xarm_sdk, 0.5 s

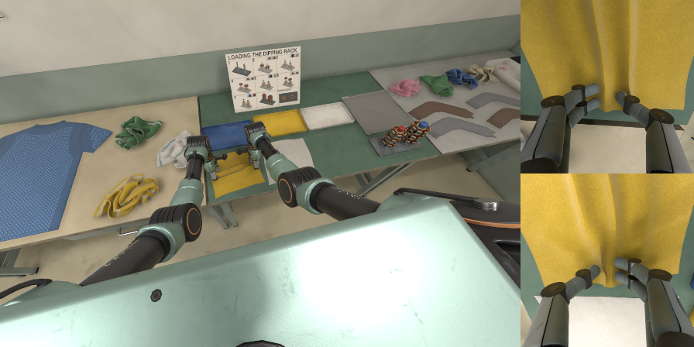R 583 -93 17, 1 5 -100, 100 1 1, 19, tips 0 -19 145, 12 17 146, -12 18 146. L 571 101 17, 2 -5 -100, -100 -1 -2, 21, tips 0 20 145, 12 -19 146, -12 -18 146. Base. Camera 117 -15 769, 47 -11 -88, -23 -97 0
right.set_servo_cartesian([582.6, -93.2, 17.4, 179.5, -3.0, 90.6])
right.set_gripper_position(130)
right.move_thumb(0.0, -18.5, 144.8)
right.move_index(11.5, 17.4, 146.2)
right.move_middle(-11.5, 18.4, 145.9)
left.set_servo_cartesian([570.7, 100.8, 17.4, -178.9, -2.8, -89.6])
left.set_gripper_position(142)
left.move_thumb(0.0, 19.9, 145.4)
left.move_index(11.5, -19.1, 146.1)
left.move_middle(-11.5, -17.6, 146.3)
base.move(0.0, 0.0, 0.0)

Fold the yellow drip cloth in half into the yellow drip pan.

right.set_servo_cartesian([582.8, -93.9, 18.0, 179.6, -3.0, 90.6])
right.set_gripper_position(0)
right.move_thumb(0.0, -4.9, 140.3)
right.move_index(11.5, 7.0, 143.2)
right.move_middle(-11.5, 8.1, 143.0)
left.set_servo_cartesian([570.6, 100.9, 17.7, -179.0, -2.9, -89.6])
left.set_gripper_position(0)
left.move_thumb(0.0, 11.6, 142.6)
left.move_index(11.5, -12.5, 145.0)
left.move_middle(-11.5, -11.3, 144.6)
base.move(0.1, 0.0, 0.0)
